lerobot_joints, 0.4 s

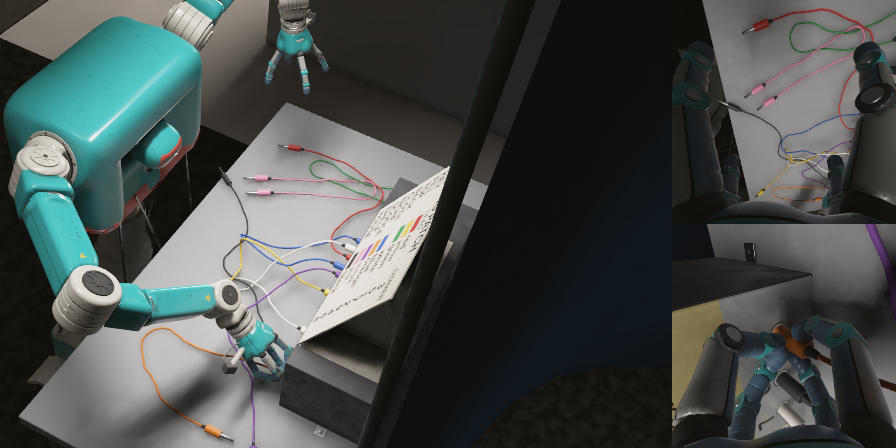R joints 79 57 -99 103 27 -51 -36, 593 -257 56, 74 0 -67, -46 72 -51, 9, tips 0 -8 117, 18 0 122, 0 14 120, -3 0 115. L joints 157 107 -130 138 113 -88 -82, 287 353 297, 16 0 -99, 69 71 12, 126, tips 0 73 123, 73 0 123, 0 -73 123, -72 0 123. Torso joints 466. Base. Camera 897 -1080 1513, -20 64 -74, 90 42 13
{"right_j1.pos": 78.8, "right_j2.pos": 57.3, "right_j3.pos": -99.3, "right_j4.pos": 103.1, "right_j5.pos": 26.8, "right_j6.pos": -51.0, "right_j7.pos": -36.2, "right_grip.pos": 7, "right_thumb_x.pos": 0.0, "right_thumb_y.pos": -7.6, "right_thumb_z.pos": 116.8, "right_index_x.pos": 17.8, "right_index_y.pos": 0.0, "right_index_z.pos": 122.4, "right_middle_x.pos": 0.0, "right_middle_y.pos": 14.4, "right_middle_z.pos": 120.5, "right_ring_x.pos": -3.3, "right_ring_y.pos": 0.0, "right_ring_z.pos": 114.7, "left_j1.pos": 157.1, "left_j2.pos": 107.2, "left_j3.pos": -130.1, "left_j4.pos": 137.5, "left_j5.pos": 113.1, "left_j6.pos": -88.2, "left_j7.pos": -82.0, "left_grip.pos": 100, "left_thumb_x.pos": 0.0, "left_thumb_y.pos": 72.8, "left_thumb_z.pos": 123.4, "left_index_x.pos": 72.8, "left_index_y.pos": 0.0, "left_index_z.pos": 123.1, "left_middle_x.pos": 0.0, "left_middle_y.pos": -72.5, "left_middle_z.pos": 123.1, "left_ring_x.pos": -72.3, "left_ring_y.pos": 0.0, "left_ring_z.pos": 123.0, "t1.pos": 465.6, "forward.pos": 0.0, "left.pos": 0.0, "turn_left.pos": 0.0}

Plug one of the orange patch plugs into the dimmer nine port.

{"right_j1.pos": 80.2, "right_j2.pos": 60.6, "right_j3.pos": -99.1, "right_j4.pos": 110.0, "right_j5.pos": 26.4, "right_j6.pos": -54.7, "right_j7.pos": -34.8, "right_grip.pos": 33, "right_thumb_x.pos": 0.0, "right_thumb_y.pos": -26.3, "right_thumb_z.pos": 123.0, "right_index_x.pos": 28.8, "right_index_y.pos": 0.0, "right_index_z.pos": 123.5, "right_middle_x.pos": 0.0, "right_middle_y.pos": 29.7, "right_middle_z.pos": 123.9, "right_ring_x.pos": -26.6, "right_ring_y.pos": 0.0, "right_ring_z.pos": 123.0, "left_j1.pos": 157.0, "left_j2.pos": 107.2, "left_j3.pos": -130.1, "left_j4.pos": 137.5, "left_j5.pos": 113.1, "left_j6.pos": -88.1, "left_j7.pos": -82.0, "left_grip.pos": 100, "left_thumb_x.pos": 0.0, "left_thumb_y.pos": 72.7, "left_thumb_z.pos": 123.4, "left_index_x.pos": 72.8, "left_index_y.pos": 0.0, "left_index_z.pos": 123.5, "left_middle_x.pos": 0.0, "left_middle_y.pos": -72.9, "left_middle_z.pos": 123.3, "left_ring_x.pos": -72.7, "left_ring_y.pos": 0.0, "left_ring_z.pos": 123.2, "t1.pos": 465.9, "forward.pos": -0.1, "left.pos": 0.0, "turn_left.pos": 0.0}
